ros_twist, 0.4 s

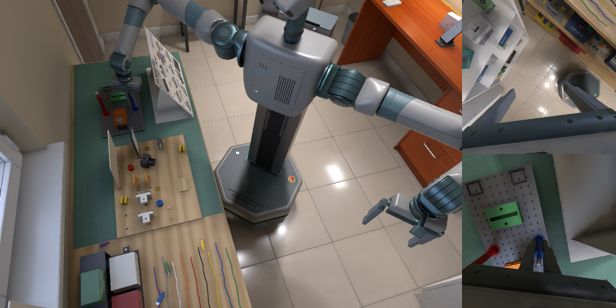R 263 -649 818, 0 0 -100, -39 92 0, 17. L 433 532 1089, 0 0 -100, 0 -100 0, 128. Base. Camera 930 214 1928, -49 -23 -84, -48 87 5

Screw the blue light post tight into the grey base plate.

right_twist: {linear: {x: -0.001, y: -0.001, z: -0.001}, angular: {x: 0.00, y: 0.00, z: 0.75}}
right_gripper: {position: 0.032}
left_twist: {linear: {x: 0.000, y: 0.000, z: 0.000}, angular: {x: 0.00, y: 0.00, z: 0.00}}
left_gripper: {position: 0.128}
cmd_vel: {linear: {x: 0.000, y: 0.000}, angular: {z: 0.000}}
